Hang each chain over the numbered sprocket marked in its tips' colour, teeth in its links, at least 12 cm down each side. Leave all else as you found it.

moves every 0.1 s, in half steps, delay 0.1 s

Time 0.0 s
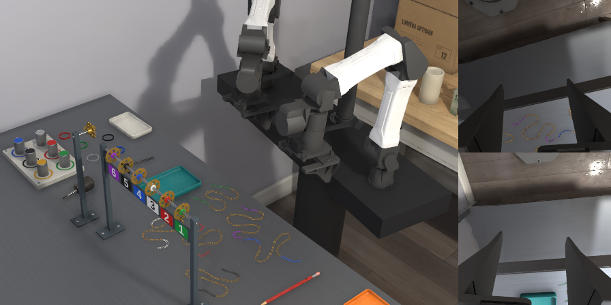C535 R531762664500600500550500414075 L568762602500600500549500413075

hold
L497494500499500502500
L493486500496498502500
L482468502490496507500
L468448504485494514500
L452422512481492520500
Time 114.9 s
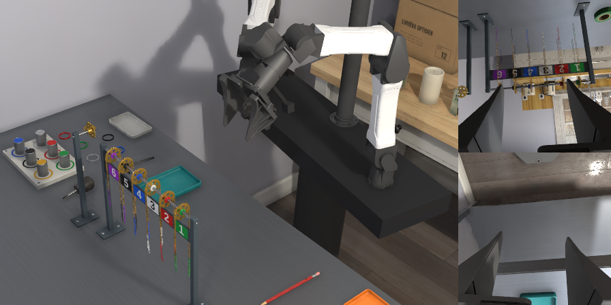C535 R531762664500600500550500414075 L512719578442562447567499426075

hold
hold
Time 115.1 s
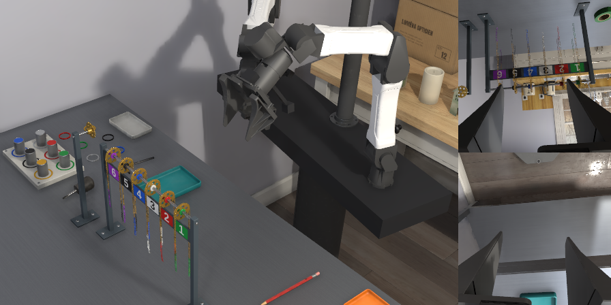C535 R531762664500600500550500414075 L512719578442562447567499426075

done
